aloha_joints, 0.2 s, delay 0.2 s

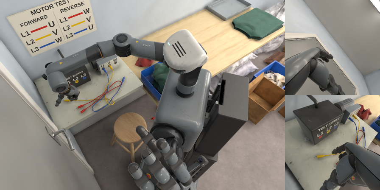R joints 90 23 -79 54 -100 92 -18, 642 23 90, 35 33 -88, -27 -86 -43, 70, tips 17 -12 122, 29 105 124, 6 44 75, -13 40 67. L joints -32 40 118 140 -84 8 -116, 93 334 683, 72 -38 58, 36 -52 -78, 96, tips 17 13 122, 29 -106 123, 6 -107 125, -18 -107 121. Torso joints 655. Base. Camera 61 448 986, 18 -53 -83, -95 -31 -1
[-0.561, 0.689, 2.052, 2.438, -1.465, 0.137, -2.022, 1.00, 0.017, 0.013, 0.122, 0.029, -0.106, 0.123, 0.006, -0.107, 0.125, -0.018, -0.107, 0.121, 1.564, 0.401, -1.383, 0.935, -1.742, 1.605, -0.310, 0.73, 0.017, -0.012, 0.122, 0.029, 0.105, 0.124, 0.006, 0.044, 0.075, -0.013, 0.040, 0.067, 0.655, 0.000, 0.000, 0.000]

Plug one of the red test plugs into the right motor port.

[-0.556, 0.693, 2.052, 2.438, -1.461, 0.142, -2.030, 1.00, 0.017, 0.013, 0.122, 0.029, -0.106, 0.124, 0.006, -0.107, 0.125, -0.018, -0.107, 0.121, 1.590, 0.457, -1.415, 1.057, -1.764, 1.630, -0.440, 0.42, 0.017, 0.010, 0.112, 0.027, 0.086, 0.120, 0.006, 0.044, 0.074, -0.013, 0.040, 0.066, 0.655, 0.000, 0.000, 0.000]
